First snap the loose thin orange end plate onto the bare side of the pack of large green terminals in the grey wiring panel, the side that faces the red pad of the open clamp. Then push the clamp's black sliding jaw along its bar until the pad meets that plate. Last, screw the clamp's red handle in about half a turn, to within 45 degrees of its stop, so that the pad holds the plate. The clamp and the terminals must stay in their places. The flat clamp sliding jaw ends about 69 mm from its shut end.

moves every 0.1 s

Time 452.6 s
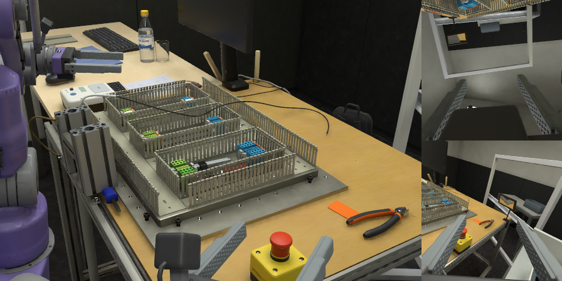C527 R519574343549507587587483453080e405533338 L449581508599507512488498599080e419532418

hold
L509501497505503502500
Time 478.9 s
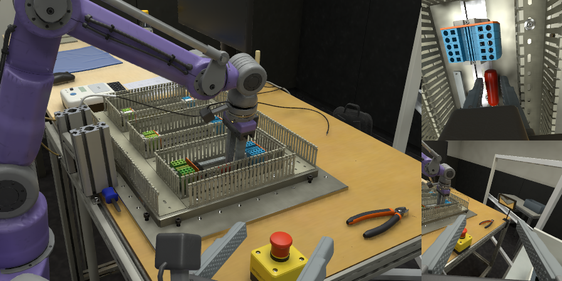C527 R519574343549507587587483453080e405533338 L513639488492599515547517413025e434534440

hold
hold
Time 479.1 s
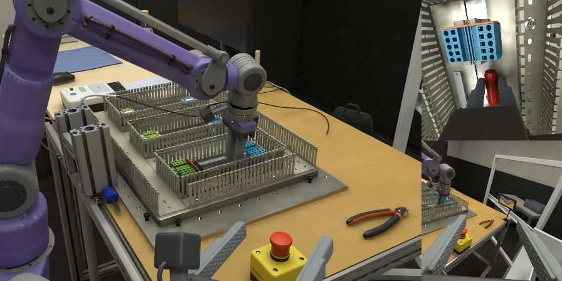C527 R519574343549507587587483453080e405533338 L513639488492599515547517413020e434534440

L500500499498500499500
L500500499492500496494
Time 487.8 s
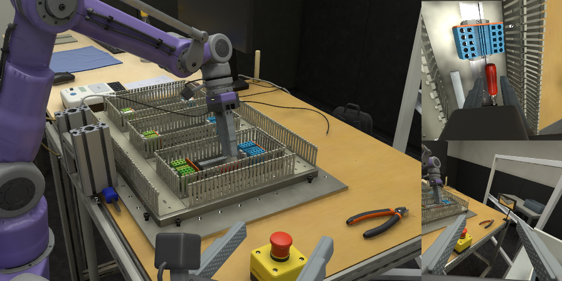C527 R519574343549507587587483453080e405533338 L511630490516594470545465418028e431534445

L486458495516500508540
L483458488516500508537
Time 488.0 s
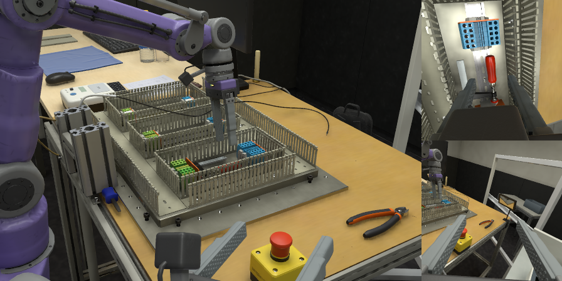C527 R519574343549507587587483453080e405533338 L508621490510598481547478414057e425531439

L482466484513500507500
L484476485509500505500
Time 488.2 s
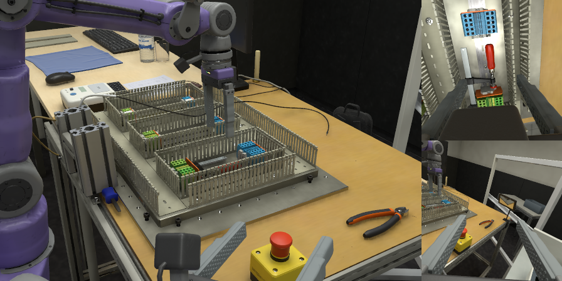C527 R519574343548507587587483453080e405533338 L504613486505600492548490413080e418530433

L491488491
L497497497501500501500
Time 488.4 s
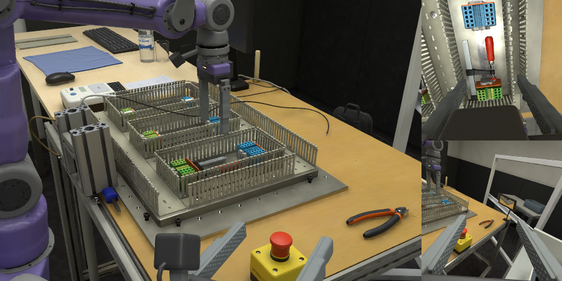C527 R519574343548507587587483453080e405533338 L502610484503600495548495412080e414529431

L500500500
hold
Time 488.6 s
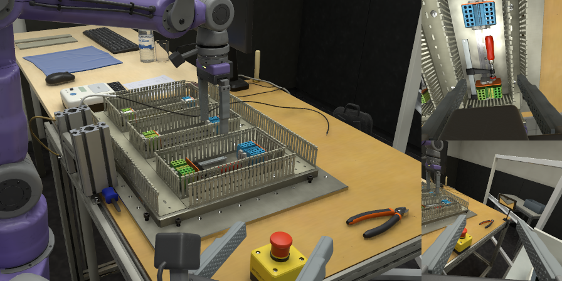C527 R519574343549507587587483453080e405533338 L502610484502600496548495412080e414529431

hold
hold
